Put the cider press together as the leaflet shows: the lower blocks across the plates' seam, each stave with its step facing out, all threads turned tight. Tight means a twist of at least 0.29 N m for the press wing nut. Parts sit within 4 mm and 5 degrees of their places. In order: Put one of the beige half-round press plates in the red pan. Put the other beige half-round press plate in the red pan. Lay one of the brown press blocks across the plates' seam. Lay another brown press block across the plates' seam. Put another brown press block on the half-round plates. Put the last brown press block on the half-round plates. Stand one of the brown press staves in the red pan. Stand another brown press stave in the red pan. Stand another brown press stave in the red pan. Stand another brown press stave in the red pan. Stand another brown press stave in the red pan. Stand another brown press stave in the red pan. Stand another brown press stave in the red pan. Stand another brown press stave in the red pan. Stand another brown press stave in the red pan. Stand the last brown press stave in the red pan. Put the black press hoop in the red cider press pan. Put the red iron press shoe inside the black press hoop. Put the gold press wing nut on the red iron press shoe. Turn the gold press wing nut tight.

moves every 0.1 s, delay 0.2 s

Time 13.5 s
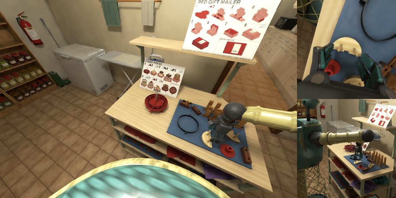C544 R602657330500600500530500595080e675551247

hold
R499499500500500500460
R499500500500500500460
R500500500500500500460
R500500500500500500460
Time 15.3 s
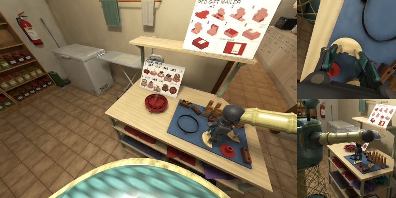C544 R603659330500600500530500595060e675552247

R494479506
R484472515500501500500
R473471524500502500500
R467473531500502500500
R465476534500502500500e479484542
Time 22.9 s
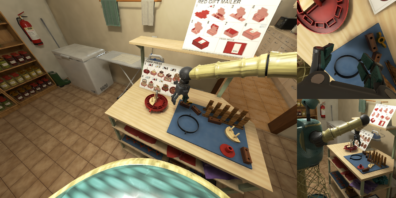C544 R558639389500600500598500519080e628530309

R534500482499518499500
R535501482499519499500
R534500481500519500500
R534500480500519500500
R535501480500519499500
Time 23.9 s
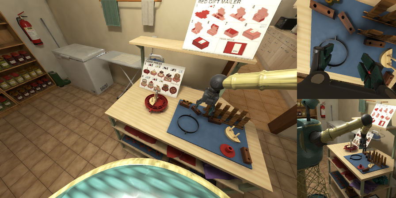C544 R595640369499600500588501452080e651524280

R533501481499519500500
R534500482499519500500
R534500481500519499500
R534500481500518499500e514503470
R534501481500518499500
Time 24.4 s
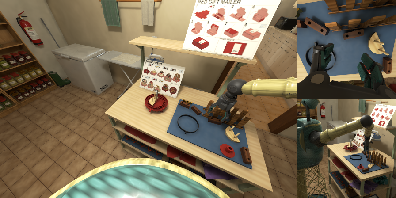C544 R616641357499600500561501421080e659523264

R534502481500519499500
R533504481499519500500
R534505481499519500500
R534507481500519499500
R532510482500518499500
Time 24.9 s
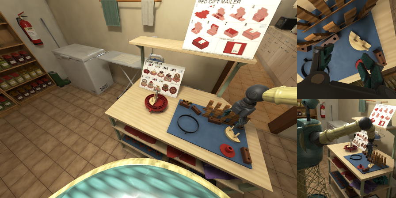C544 R635642347499600501529501404080e666525248

R526515485500514499500
R515518492500508499500
R505515497
R501508499499501500500
hold
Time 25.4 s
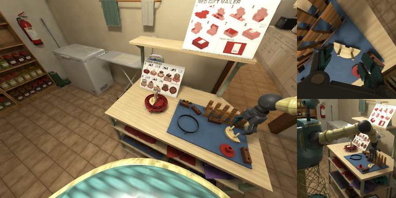C544 R649650339500600501504501400080e670530238

hold
hold
hold
R498507500501500499500
R498515500
R499517500
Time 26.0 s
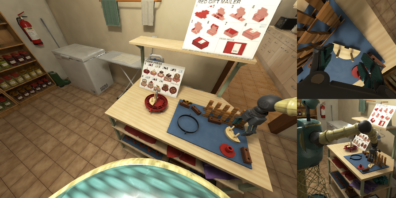C544 R649651339499600500504500400080e670530239

R499515500
R499509500
hold
hold
R499499500500500500460
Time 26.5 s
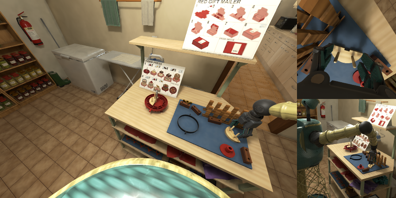C544 R649659339500600501504501400080e670533242

R500500500500500500460
R500500500500500500460
R499500500500500500460
R499500500500500499490
R499500500500500499490
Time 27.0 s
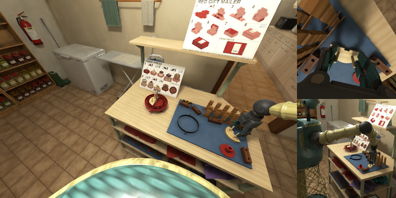C544 R649658339500600501504501400060e670533242

R499500500500500500490
hold
hold
hold
hold
R498489501500499500500
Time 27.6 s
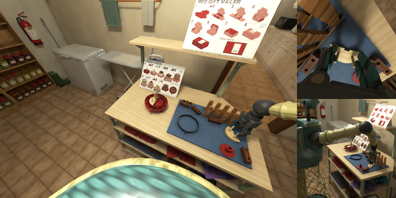C544 R649658339500600501504501400060e670533242

R494477503500497500500
R484471509500492500500
R474472514500486500500
R470477518500483500500
R469483518500481500500
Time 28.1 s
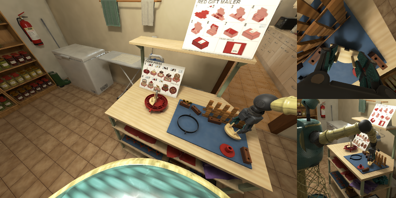C544 R645651341500600501510501400060e669529242

R468487517500481500500
R467488517500481501500
R467490518500482501500e492498522
R467492518500482500500e491499524
R467493518500481500500
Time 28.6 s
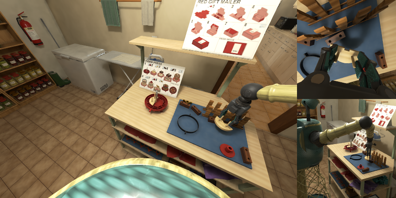C544 R627641351500600501547501412060e664524252

R467493518500481501500
R468492518500482501500
R468493517500482500500
R468493517500482500500
R467493518500481501500
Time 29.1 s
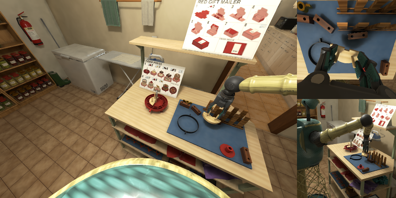C544 R609637361500600501575500434060e658522266

R467493518500481501500
R468493518500481500500
R468493518500482500500
R467493518501482500500
R467493518501481501500
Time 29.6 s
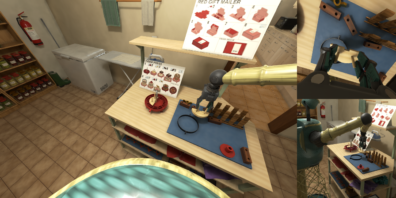C544 R591633371500600500594500465060e649521280

R468493517500481501500
R468493517500482500500
R468493518500482500500
R468493518500482500500
R467493517500481500500
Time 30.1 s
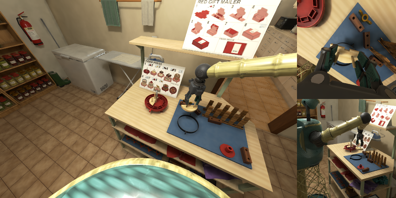C544 R573629381500600500600500500060e640522292

R468493518501481500500
R468493518501482501500
R467493517500482501500
R467493517500481500500
R468494518500481500500
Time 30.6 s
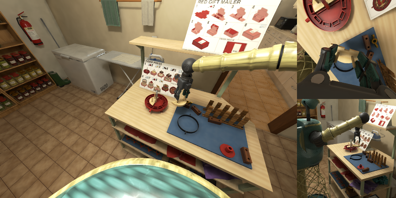C544 R555626391500600501594500535060e629524304

R468493518500482500500
R468493518501482500500
R468493518501482500500
R467493517500481500500
R467494517500481500500
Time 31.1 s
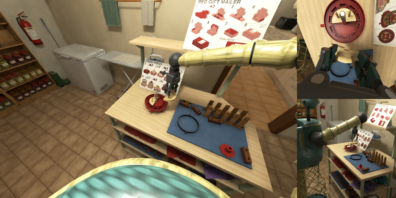C544 R537622400500600501575500566060e617528316

R470497516501483500500
R474503515501485500500
R482516510500490501500
R491530504500495501500
R498541501
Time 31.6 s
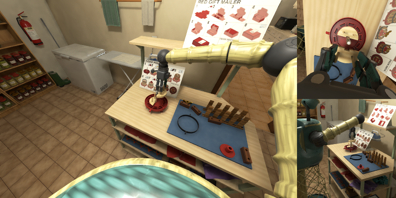C544 R521621409500600501550499587060e603533325

R499545500
R499537499
R500525499
R500511499
hold
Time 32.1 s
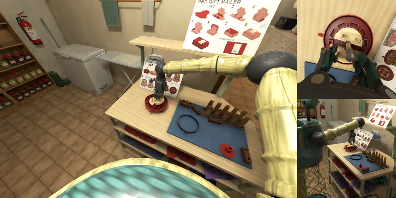C544 R520642410499600501548500588060e601544330

hold
hold
hold
R498500501
R496501502
R495502503
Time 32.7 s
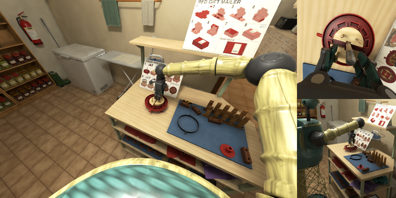C544 R520644410499600501548500588060e601545331

R496502503
R496502502
R498504501
R499505500
R500505499
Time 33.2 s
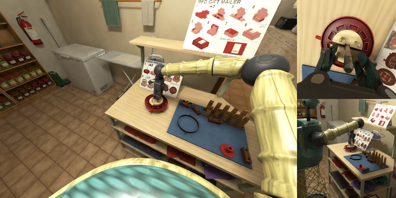C544 R517645411499600501548500588060e599547332

R501505499
R501504499
R501504499
R500504500
R499505500
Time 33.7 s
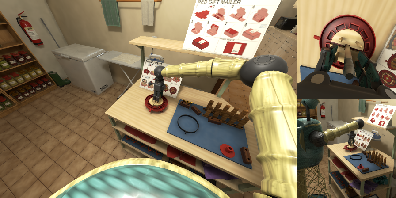C544 R518648411499600501548500588060e599548332

R498505500
R499503500
hold
hold
hold
R500500500500500500512
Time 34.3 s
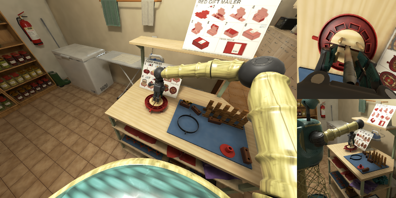C544 R517650411499600501548500588060e598549333

hold
hold
hold
R499498500
R499489500
R501480499
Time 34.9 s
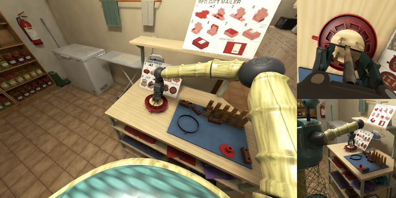C544 R517650411499600501548500588072e598550333

R509478493500499499500
R518481485500499499530
R529487476499499499500
R537494469498499498500
R541498467498499498500
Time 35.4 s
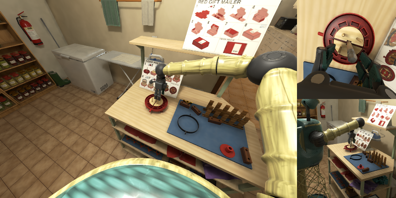C544 R521642408500600501547499588072e603543329

R541501466498499498500
R541502466498499497500
R541504465498499497500
R541504466498499498500
R542504465498499498500
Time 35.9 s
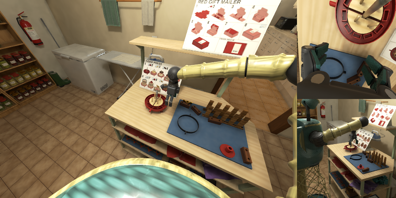C544 R543641390504600499545499589102e622537316

R542505465498499497500
R540504466498499497500
R540504466498499498500
R541504466498499498500
R542504466499499497500
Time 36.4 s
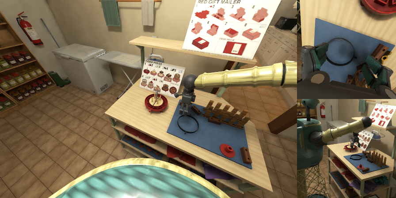C544 R566643371508600497543499590102e640534299

R541505466499499497500
R541504466498499497500
R540504465498499497500e526505460
R541504466498499498500
R541505466498499498500
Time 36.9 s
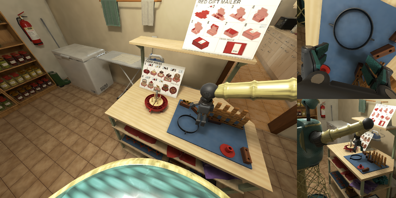C544 R589646352513599496541499591102e656533279

R541504466499499497500
R541504466499499497500
R540504467498499497500
R540505466498499497500
R542505466498499497500e517516449
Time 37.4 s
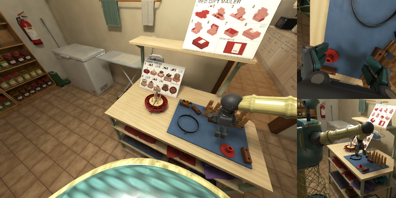C544 R609648335516599494540499592102e669536253

R541506466499499497500e515521448
R541507467499499497500
R540510467499499497500
R535514471498499497500
R529518476498499497500
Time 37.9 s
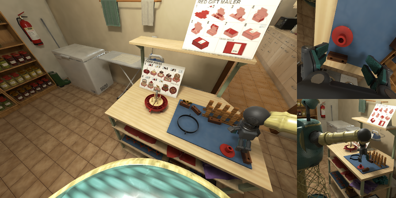C544 R631651317520598493538499593102e677546225

R519519485
R508517493
R502510498
hold
hold
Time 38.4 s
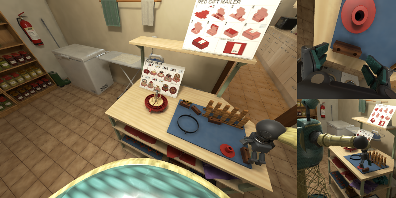C544 R647661304523597492536499593102e679555210

hold
R499506501
R498513501
R498514501
R499512500501500500500
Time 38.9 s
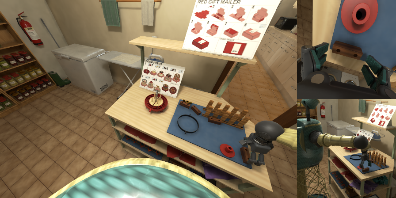C544 R647663304524597491536499593102e680555211

R500507499
hold
R499499501
R499499501500500500460
R499499500500500500460
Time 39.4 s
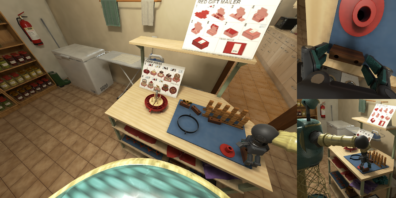C544 R647668304524597492536499593102e680556213

R499499500500500500460
R500500500500500500460
R500500500500500500490
R499500500500500500490
R499500500500500500490
hold
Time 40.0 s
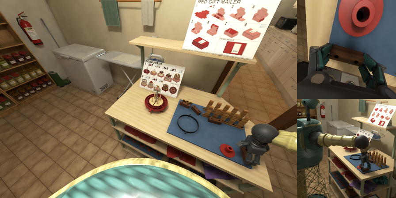C544 R647668304524597492536499593087e680556213

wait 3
R498489501e500501495
R495478504500501500500e499497496
R487471512500505499500e498486511
R477469521500509499500
R469472528499512500500
R465478531499513500500
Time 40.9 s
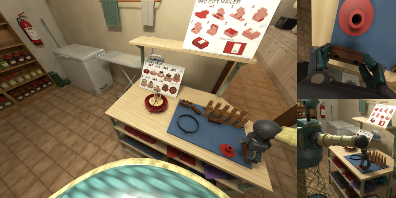C544 R644660307524597492539498592087e679553215

R463481533500514500500
R462484533500514501500
R461486534500514501500
R461487535501515500500e481487550
R461487535501515500500
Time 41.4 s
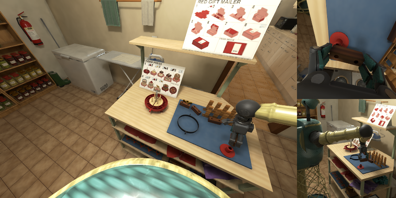C544 R627648321522597486559499581087e672538242

R461488534500514501500
R462488534500514501500
R462488534501515500500
R462487535501515500500
R461488535501515500500
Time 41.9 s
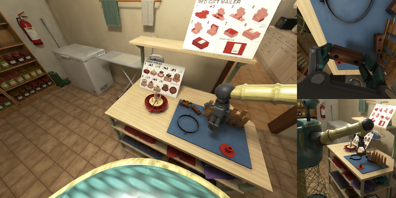C544 R603641342515597479580500559087e660531269

R461488534501514500500
R462488534501514500500
R462487534501515501500e474499531
R462488534500515501500e474501530
R462488534500514500500
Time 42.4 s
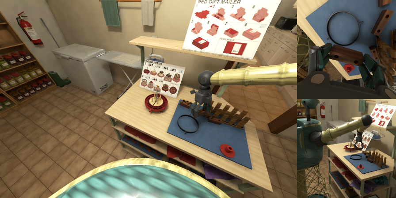C544 R582634361509597477594499534087e644526290

R462488535501514500500
R461488535501514500500
R462488534501514500500
R462488534501515500500
R462488534501515500500
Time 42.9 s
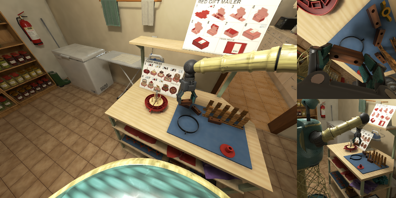C544 R561627380502597475600500507087e628526307

R461487534501514500500
R461487535501514500500
R462488535501515500500
R463490534501515500500
R464493533501514500500
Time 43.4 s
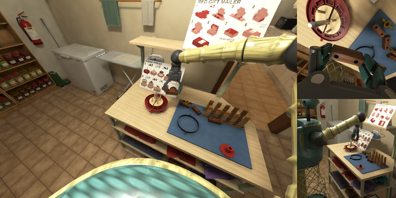C544 R539620399495597476598500479087e608526320

R466499531502513500500
R473513524502510500500
R482528516501507500500
R492539508
R498543503
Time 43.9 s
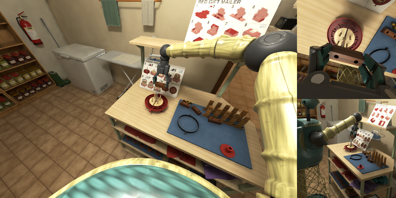C544 R521618415489597478590500457087e589532331

R500536500501501500500
R501524499
R501511499
hold
hold
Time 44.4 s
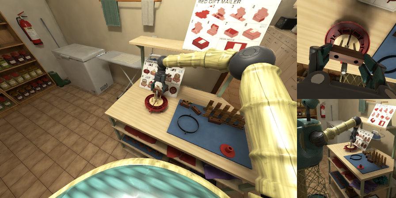C544 R518638418488597479587500451087e586543335

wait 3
R501499500
hold
R500500500
hold
hold
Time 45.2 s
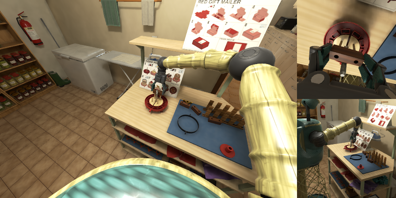C544 R518639418488597479588500452087e587543335

R499503500
R499506500
R499508500
R500508500
R500510499
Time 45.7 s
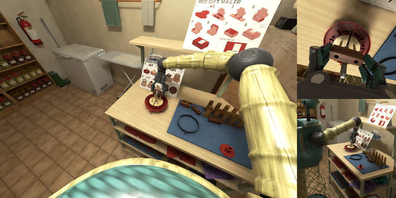C544 R518640419488597479588500452087e586544336

R500513499
R500519500
R500522500
R500522500
R500518500
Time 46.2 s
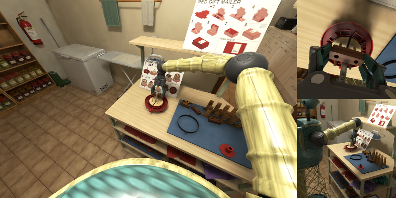C544 R518647418488597479588500452087e586548337

R500511499
hold
hold
R499500500500499500511
hold
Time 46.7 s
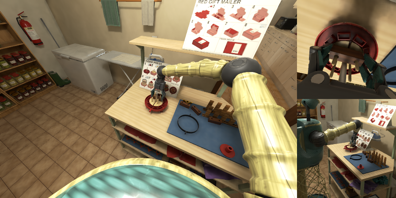C544 R518655418488597479588501452087e586553338

hold
R500499500
R500497500
R500489500
R500477500
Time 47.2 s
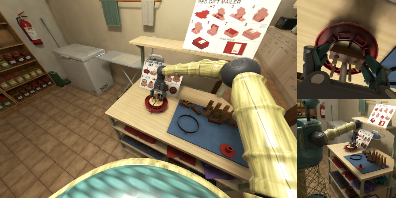C544 R518655418488597479588501452099e585553338

R502463498e503475493
R505455495500500500504
R509452491
R515455486501500499500
R524463478501499499500
